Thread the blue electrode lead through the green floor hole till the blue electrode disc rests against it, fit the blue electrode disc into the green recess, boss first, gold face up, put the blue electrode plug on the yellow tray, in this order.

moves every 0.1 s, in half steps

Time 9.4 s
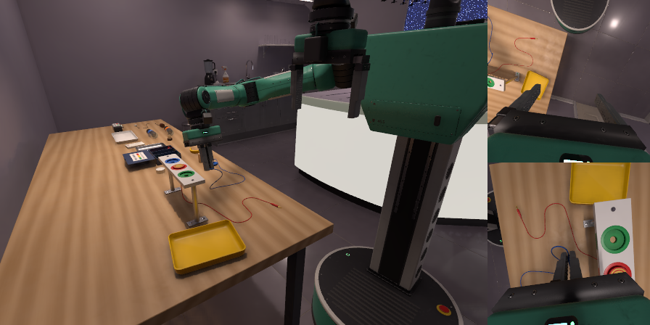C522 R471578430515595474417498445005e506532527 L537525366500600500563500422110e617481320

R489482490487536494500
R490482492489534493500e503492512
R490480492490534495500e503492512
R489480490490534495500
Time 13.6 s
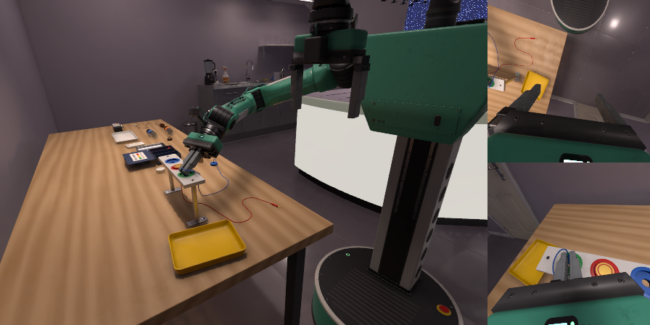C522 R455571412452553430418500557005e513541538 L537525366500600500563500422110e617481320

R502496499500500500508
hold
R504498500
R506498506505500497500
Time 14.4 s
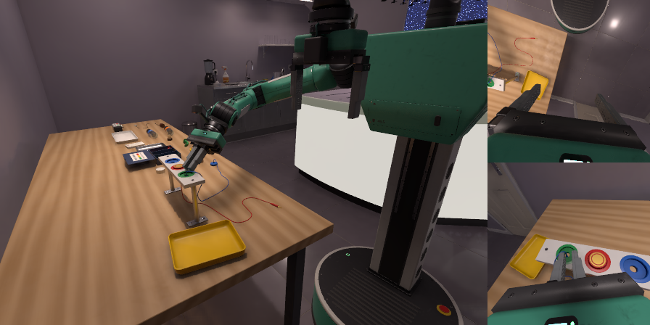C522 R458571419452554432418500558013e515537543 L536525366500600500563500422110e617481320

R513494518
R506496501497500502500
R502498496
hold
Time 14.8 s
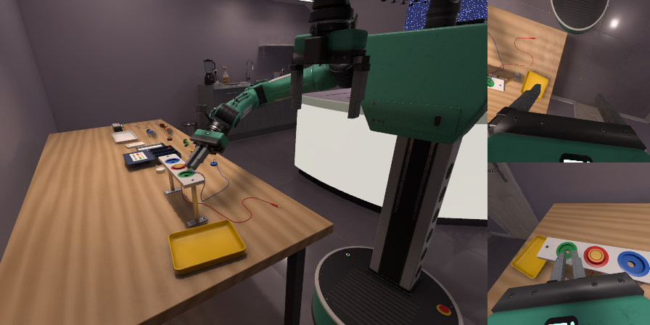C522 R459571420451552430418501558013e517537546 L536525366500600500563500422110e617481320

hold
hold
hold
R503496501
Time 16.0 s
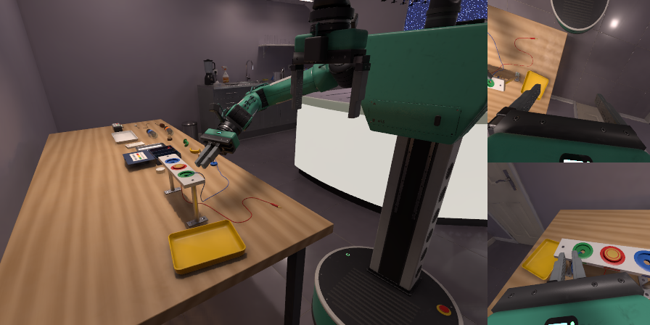C522 R469568414448542426418500558013e518541546 L537525366500600500563500422110e617481320

R545528474471500521500
R525546487471500521500
R507556493472500520500
R493552497477500517504
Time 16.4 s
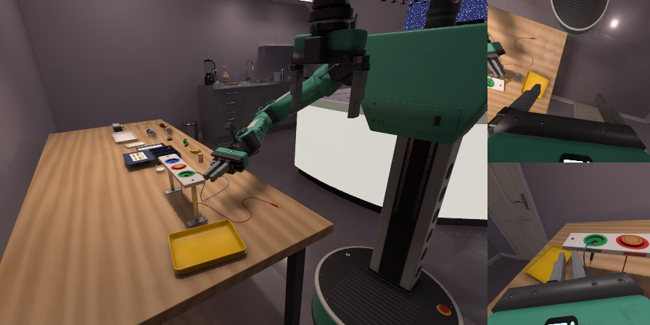C522 R472578411444519420418500557015e530562545 L536525366500600500563500422110e617481320

R476534508487500510500
R461512517495500503507
R458500531
R463498539
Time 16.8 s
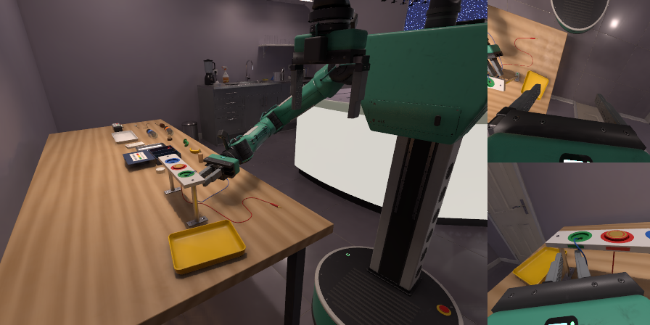C522 R464581416443514419418500557025e535568545 L536525366500600500563500422110e617481320

R480498529
hold
hold
R502498499
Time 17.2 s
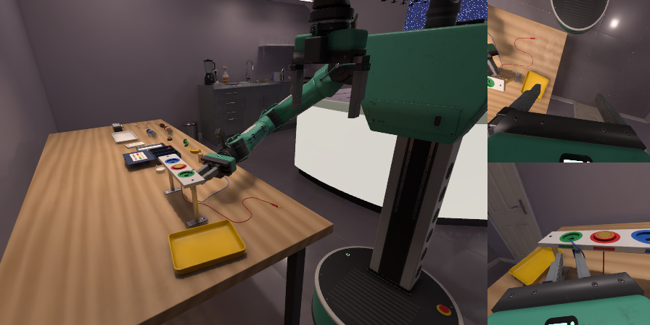C522 R462581418443514419418500557025e535566547 L537525366500600500563500422110e617481320

hold
hold
R503498501
hold
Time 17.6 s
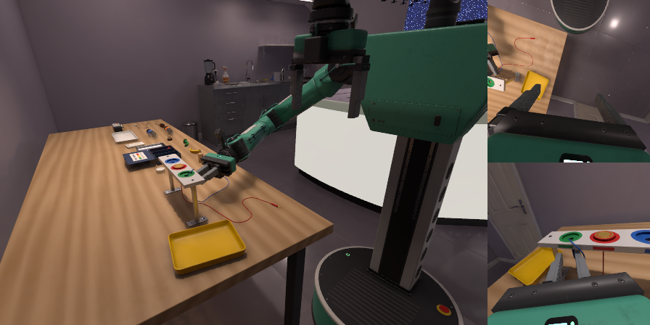C522 R462581419443514419418500557025e535566547 L537525366500600500563500422110e617481320

R502498499
hold
hold
hold
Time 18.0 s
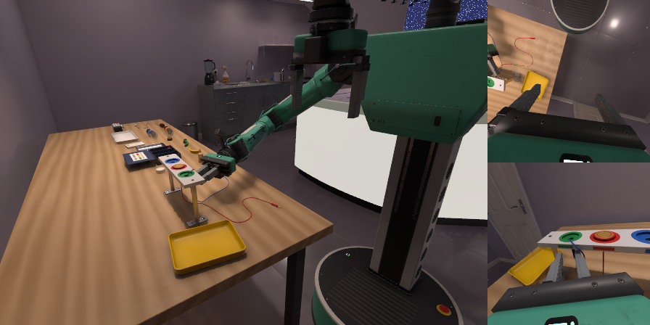C522 R462581418443514419418500557025e535566546 L537525366500600500563500422110e617481320

hold
hold
hold
R487504499 L497508507501486494495
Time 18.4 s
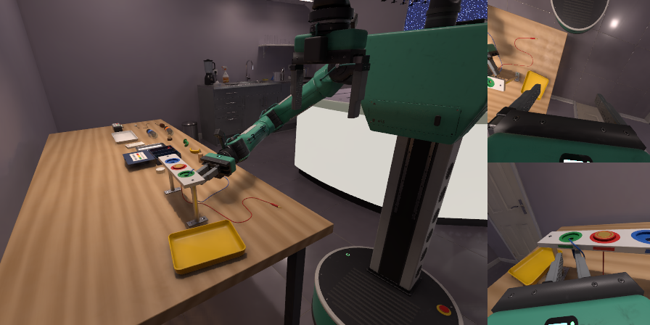C522 R462581418443514419418500557025e535566546 L536525366500600500563500423110e617481320

R471508495501500502496 L491516513501472487490
R469508484 L486520516504466483500
R478504476500500500480 L485518514504464483495
R491498482 L490518514503466486500
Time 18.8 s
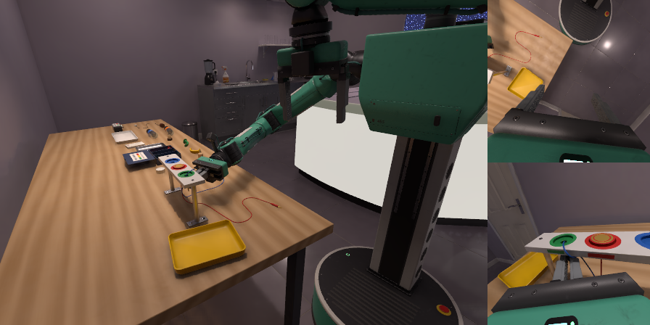C522 R456583415443514419418500557006e532567542 L533529369512599504581493441095e610482325

L490518514503466486495
L489518516504466483500
R503498501 L487520517504466483495
L486520516503466486500
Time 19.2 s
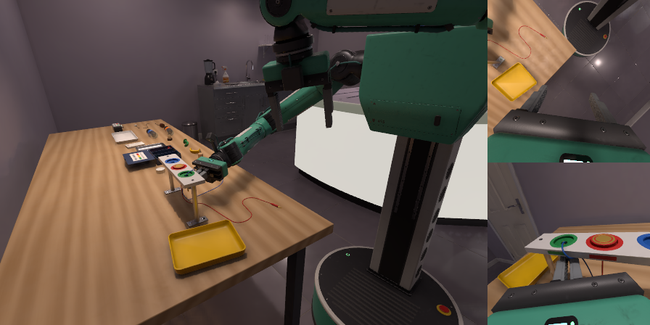C522 R456583415443514419418500557006e531567541 L530534373522597511591484463085e604485330

R506498501502500499500 L486518516503466486495
R516500514512500493500 L488518515502466485500
R528504530524500482500 L486518516502466485495
R539506544531500478500e447370543 L486518516502466485500
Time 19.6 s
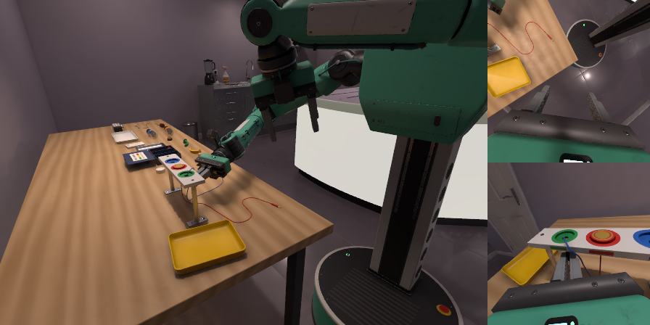C522 R459584418445528421418500558006e527557545 L526538376529594519595473487075e599489335

R549510547533500477500e458376538 L487518517505466485495
R554510544531500478500 L487518517505466485500
R555508534530500476500 L488518515502466485495
R560502517527506476500 L486520516502466485500
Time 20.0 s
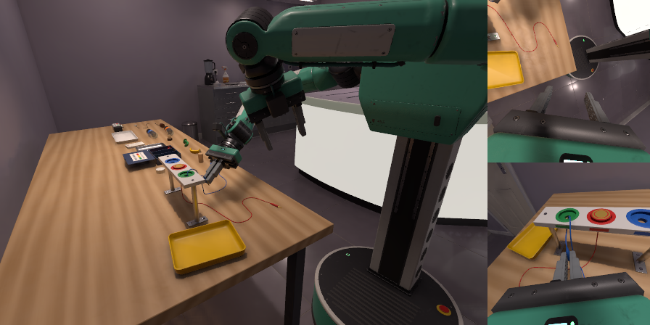C522 R470586427451553431419500559006e520536552 L522542379533589530592462510065e595494339

R566498496524514478500 L485520514503466486495
R572494472521520480500 L485520514503466486500
R575490453519524481500 L488520515504466483495
R574486444517528482500e464556409 L488520515504466483500
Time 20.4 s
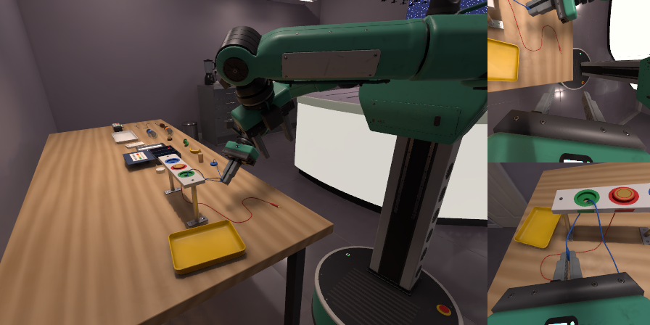C522 R485585421451570448429503571006e516540544 L518547383535584541581451532055e592499342

R574486442517528482500e464556393 L486520516503466486497e487518517
R574486442516528480500e468554381 L483524515503466486500
R575486443516528480500e474550372 L483528518502464485500
R575486443517528482500e480544366 L481532519502466485500
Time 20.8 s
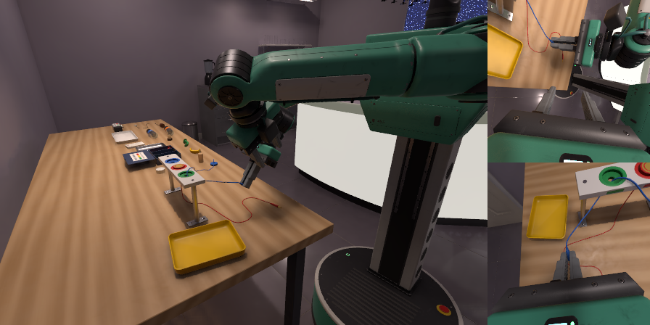C522 R500583409453582468446502584006e510550521 L514553386532580551564442550052e590504345

R576488445515526483500e488538368 L479532520503466486496
R581492456510516489500e500532394 L480534517503466486500
R580496469e507526427 L481536519502466485500
R554498485 L481536519502466485500
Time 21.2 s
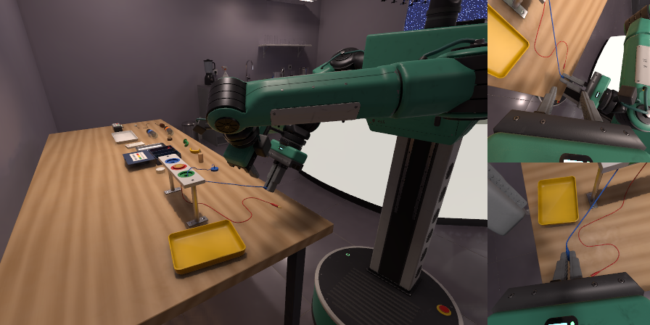C522 R517582401455586477455500589006e509557499 L509561390527575561543434562048e587510349

R521498496500500500500 L480536517503466486496
L482538516505464485500
R501498497 L483536515503466486500
L491522508501480490500
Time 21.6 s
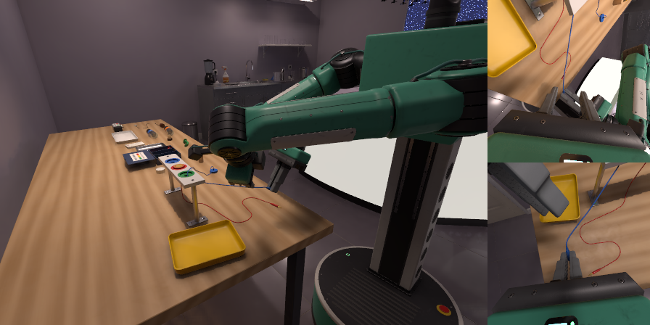C522 R517582401456587477455500589006e510558497 L504569393519571568519429568044e587517351

L499504503501494497500
hold
hold
hold
hold
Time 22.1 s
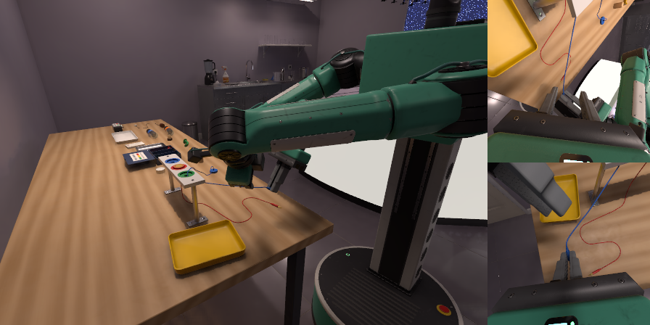C522 R517582401455587477455500589006e510558497 L504569393519570568518429568044e587517351

L506496499
L509494499
hold
hold
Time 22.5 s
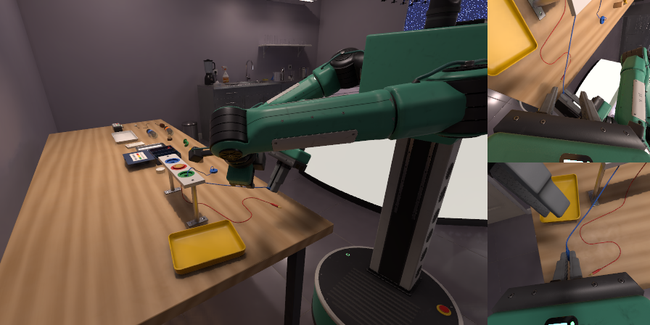C522 R517582401455587477455500589006e510558497 L505568393519571568519429568044e587517350

hold
L507522515500500500496
L511548529500500500491
L515556535
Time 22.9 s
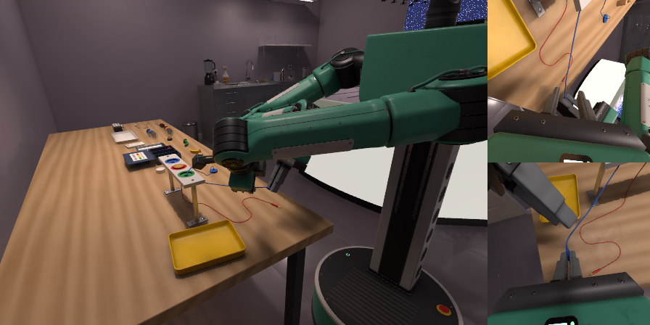C522 R517582401455587477455500589006e510558497 L505575397519570569518429568035e587520351

L514550534500500500493
L513544532
L512534530
L510518520
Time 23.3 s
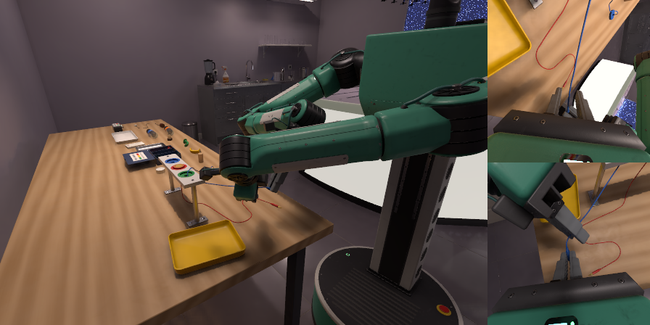C522 R517582401456587477455500589006e510558497 L507584404519570569518429568028e587526352

hold
hold
L502498499498498501472
hold
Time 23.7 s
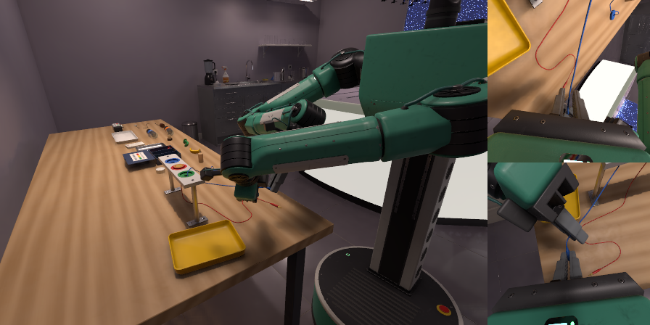C522 R517582401455587477455500589006e510558497 L507585404518571568518429568005e588526352

hold
hold
L504496500
hold
hold
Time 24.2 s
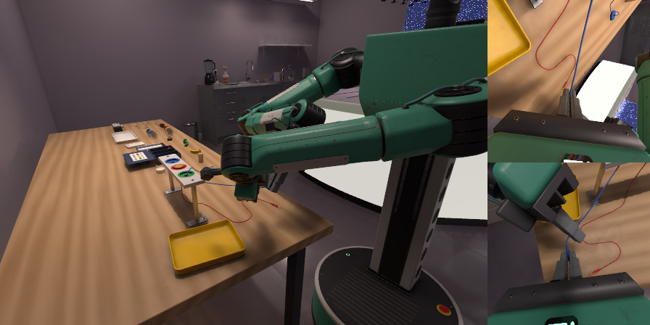C522 R517582401456587477455500589006e510558497 L507584404518571568518429569001e588526351

hold
R503498501500500500524
hold
hold
hold
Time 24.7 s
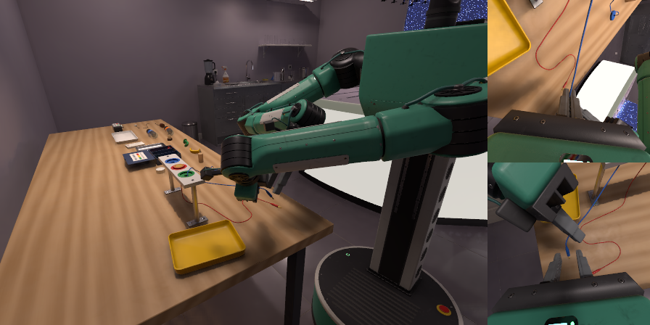C522 R517582401456587477455500589030e510558497 L507584404518571568518429569001e588526351

R504480507
R507444522499500503500
R497438544497500507508
R478466570493498511500
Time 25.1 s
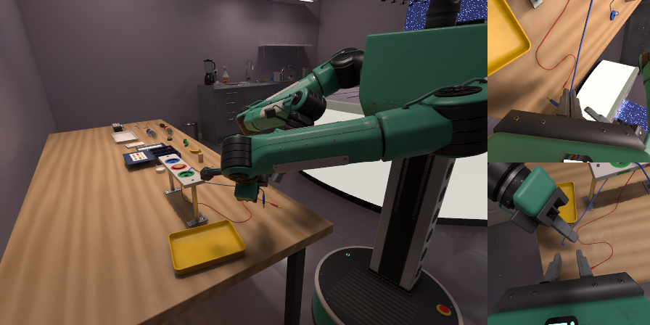C522 R517574406454585476454500589038e508555500 L507584404518571568518429568001e588526351

R458496583492498514506
R446508583491498515500e515460630
R443510567489498521500 L524500492
R444508549485496526500 L561500481
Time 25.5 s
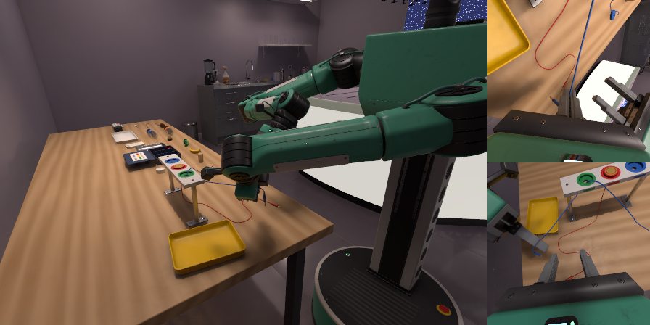C522 R506574422444577469453501588044e511548526 L509585404518571568518430569001e589525349

R444506535485496528500 L588500471
R442504527484496531500 L597498470e565492408
R436506526482496532500 L596500473e561486420
R433508525481496531500 L595502474e563488427
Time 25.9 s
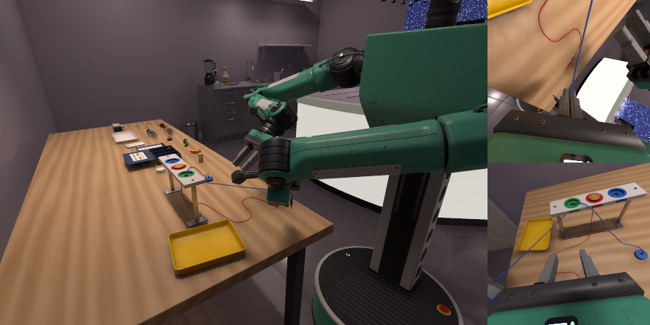C522 R492576429430559459450501587044e517542543 L528585398518571568518430569001e603523329

R436510521481496531503 L595502474
R439510512482496532500 L596500473500502500500
R443514500484496531507 L596502473
R448516485483496529500 L595502471
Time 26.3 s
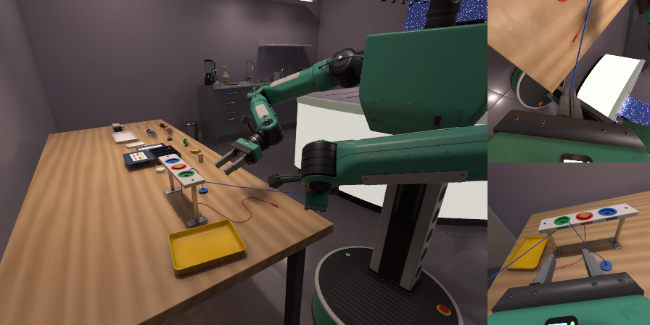C522 R479579431421536451447500585054e521541550 L548586393518571568519430569001e618521315

R463514483486496523500 L595502471
R485506491491498513500 L596502473
L593502475
L587500476
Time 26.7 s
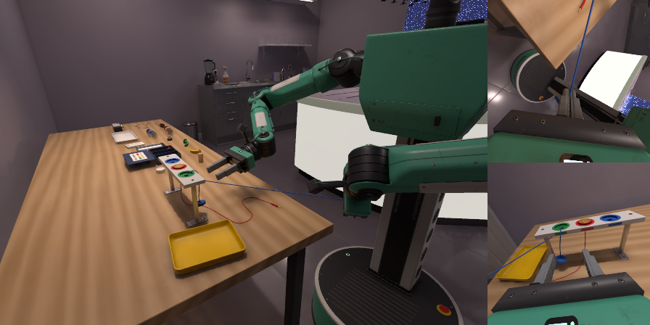C522 R473581429419524447445500584054e522545549 L568586388518571568518429568001e635520305

L574500479
L564502481e551490480
L546502487
L523498495
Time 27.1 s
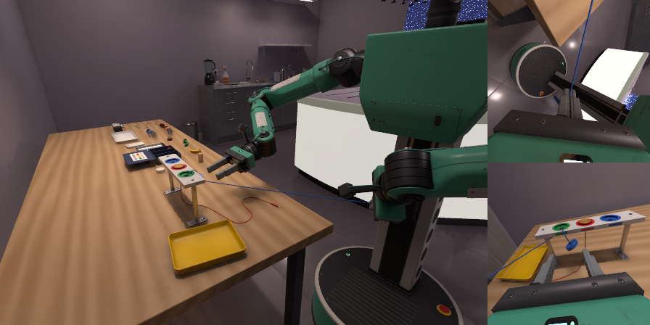C522 R473581429419524447445500584054e522545548 L581587384518571568518429568001e647518301

hold
L502498499
hold
hold
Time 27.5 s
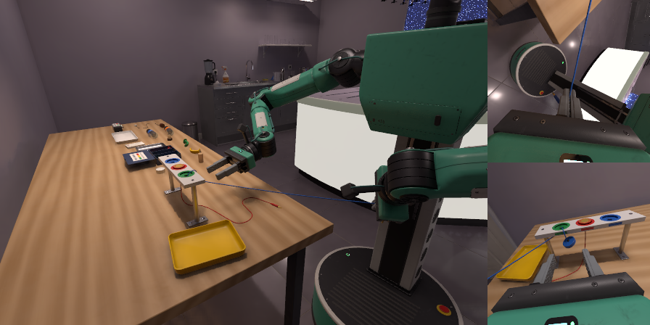C522 R473581429419524447445501584054e522545548 L582587384519571568518429568001e647518301

hold
L500500500
hold
hold
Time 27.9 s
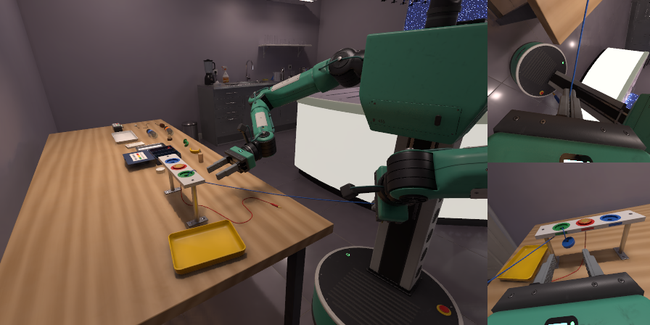C522 R473581429419524447446501584054e522545548 L581587384519571568518429568001e647518301

R504496500
hold
hold
hold
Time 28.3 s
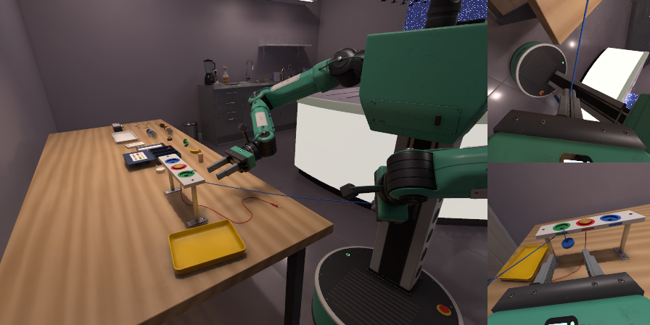C522 R474580429419524447445501584054e522545548 L581587384519571568518429568001e647518301

hold
hold
hold
hold
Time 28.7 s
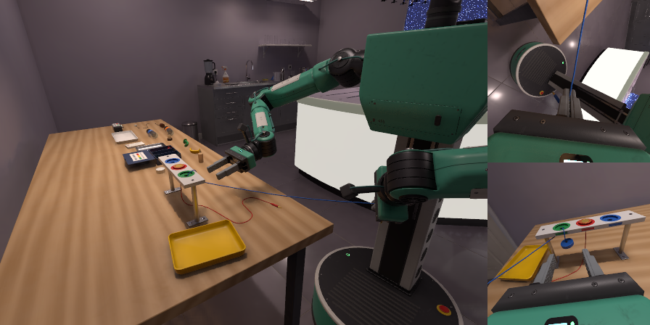C522 R474580429419524447446501584054e522545548 L581587384519571568518429568001e647518301

hold
hold
hold
hold
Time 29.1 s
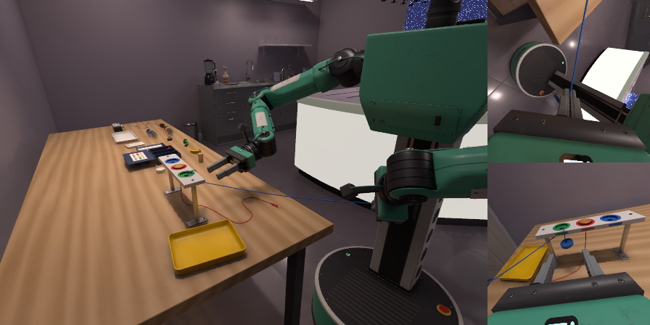C522 R474580429419524447446501584054e522545548 L581587384519571568518429568001e647518301

hold
hold
hold
hold
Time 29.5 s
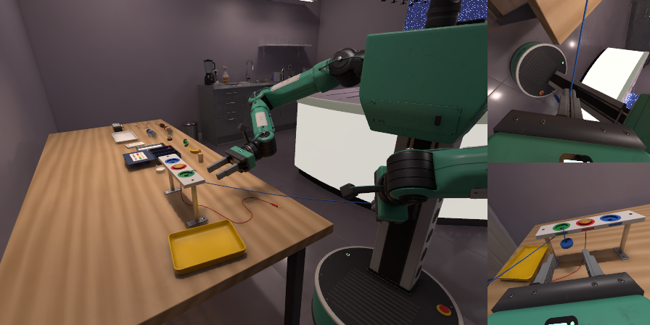C522 R474580429419524447446501584054e522545548 L581587384519571568518429568001e647518301

hold
hold
hold
hold
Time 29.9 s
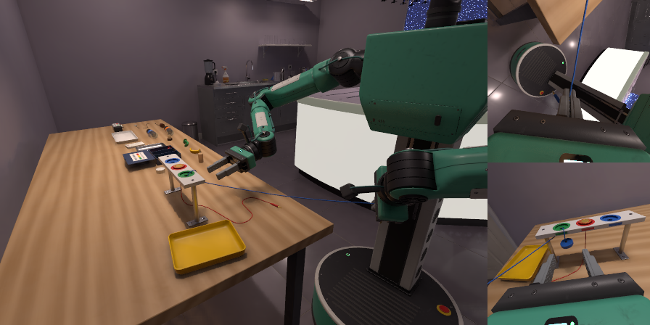C522 R474580429419524447446501584054e522545548 L581587384519571568518429568001e647518301

hold
hold
R482502486500500514500 L512498497
R463506471499498524496e493534467 L520498494
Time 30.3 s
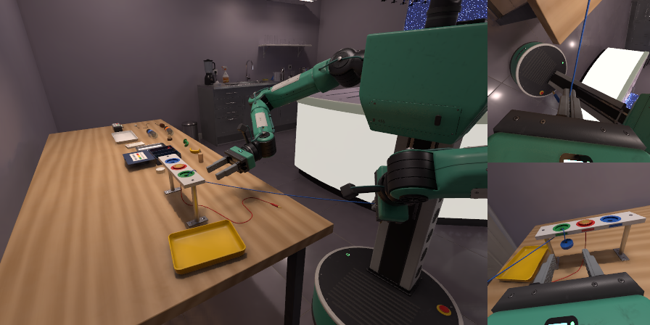C522 R472581428418521447446499584054e522547547 L582587384519571568518429568001e647518301

R459506469499498522500 L516500495
R465502475498498515500
R471502480 L506498501
R476500484
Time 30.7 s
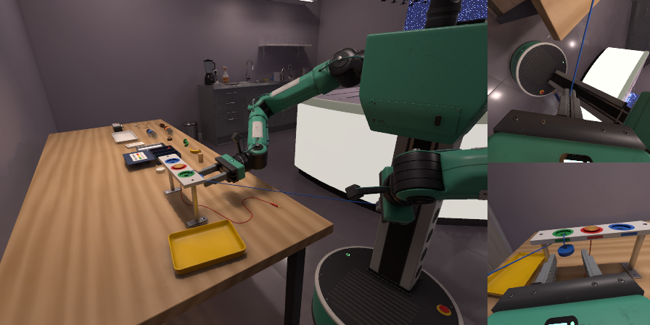C522 R464582422417511446445493583050e521553541 L584587383519571568518429568001e649518300

R486498490
R498498497500500500497
R503496501501500502497
hold
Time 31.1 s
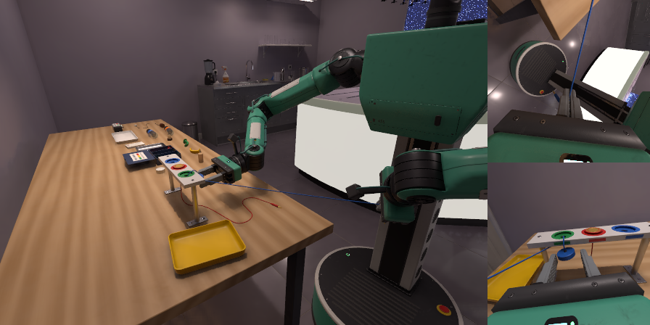C522 R462582421417510446445493583047e520553540 L584587383519571568518429568001e649518300

R501498502500500500460
R500498500500500500460
R502498499500500500490
R502494499500500500491
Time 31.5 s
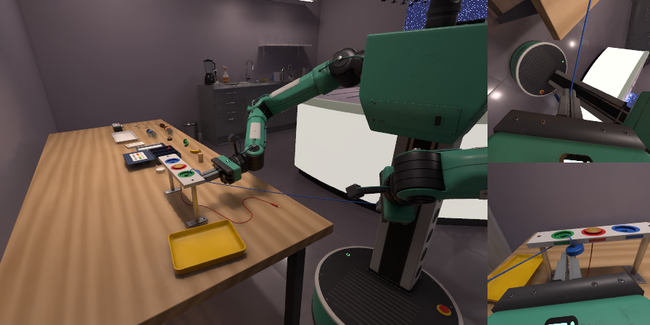C522 R462582421417510446445493583007e520553540 L584587383519570568518429568001e649518300

hold
hold
hold
hold
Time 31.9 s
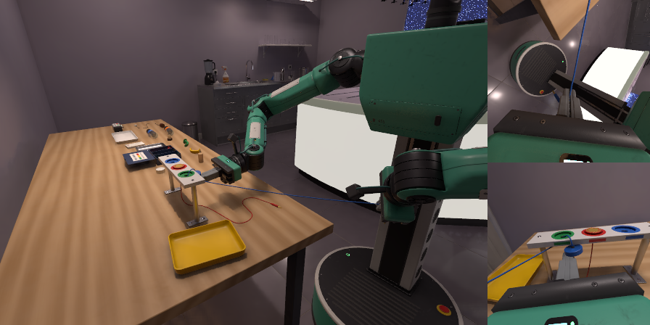C522 R462582421417511446445493583000e520553540 L584587383519571568518429568001e649518300

hold
hold
hold
hold
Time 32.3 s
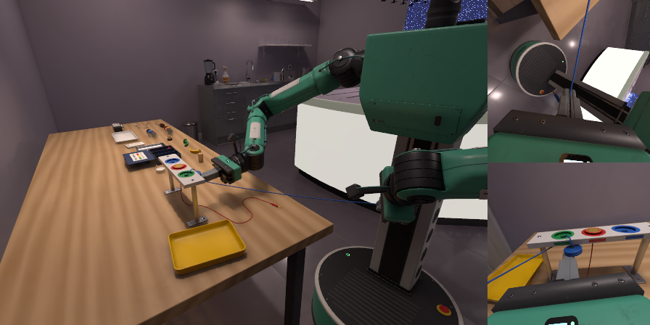C522 R462582421417511446445493583000e520553540 L584587383519571568518429568001e649518300

R502500503496502490525
R499502506492504484540
R500502504495502489540
R503500501500500496533
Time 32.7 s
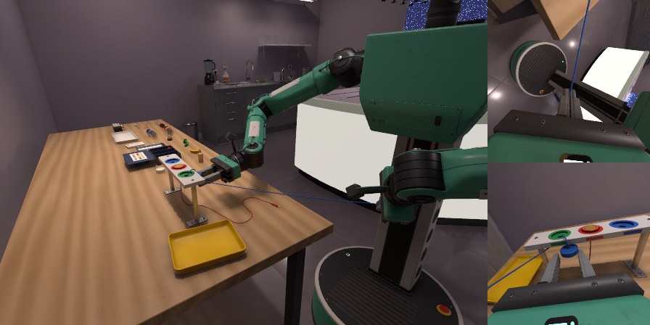C522 R461583421417515446446500584044e520553540 L584587383519571568518429568001e649518300

hold
hold
hold
hold
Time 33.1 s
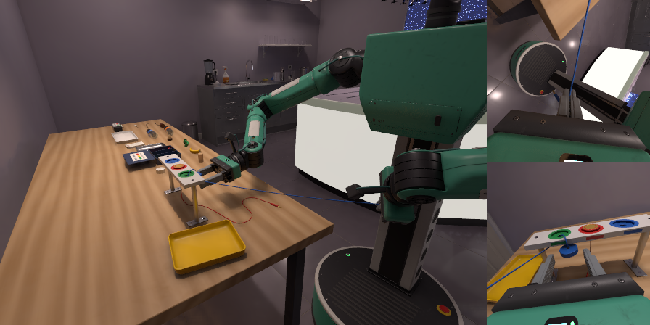C522 R461583421417516446446500584058e520552540 L584587383519571568518429568001e649518300

hold
hold
R501494502499500506495
R500490504497500511490
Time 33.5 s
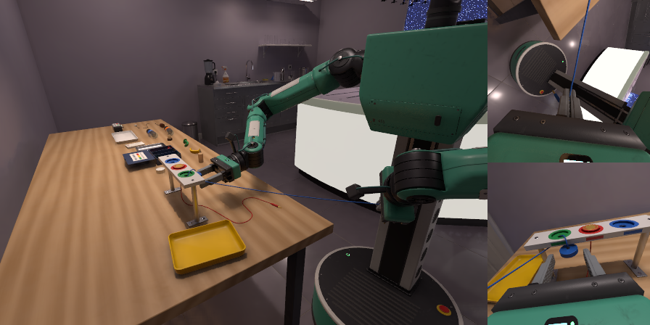C522 R461583421417515446446499584053e520553540 L584587383519571568518429568001e649518300

R500488504496500512500
R500488504497498511500
R501490502498498508500
hold
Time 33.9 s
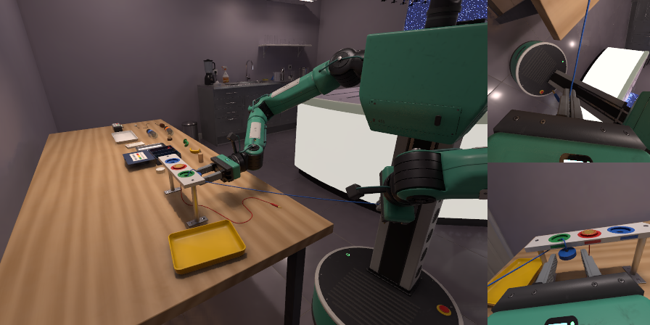C522 R461581422417507445445497583048e521553541 L584587383519571568518429568001e649518300

hold
R503498501500502500460
R503498501500500500460
R502498499500500500460
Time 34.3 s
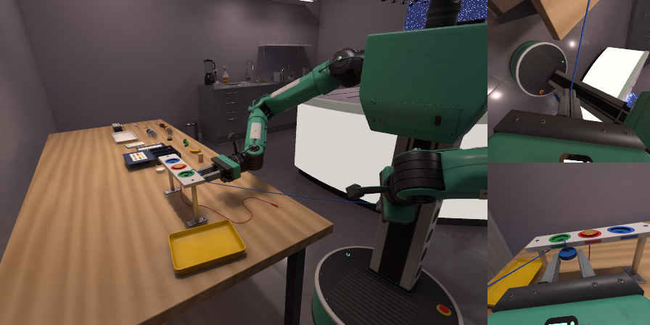C522 R461581422416507446445497584033e521554541 L584587383519571568518429568001e649518300

R501498502500500500490
R503498501500500500490
R503496501500500500490
hold
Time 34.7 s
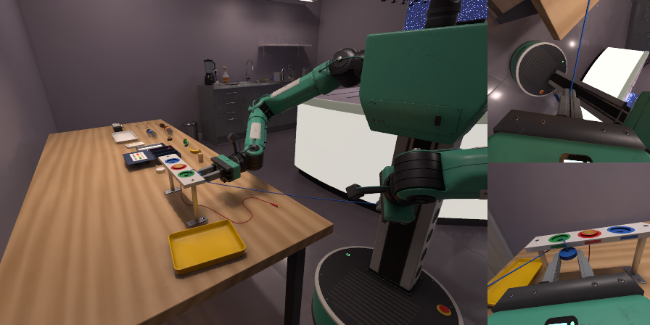C522 R461581422416507446445497584033e521554541 L584587383519571568518429568001e649518300

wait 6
R500498500
hold
hold
R503498501
hold
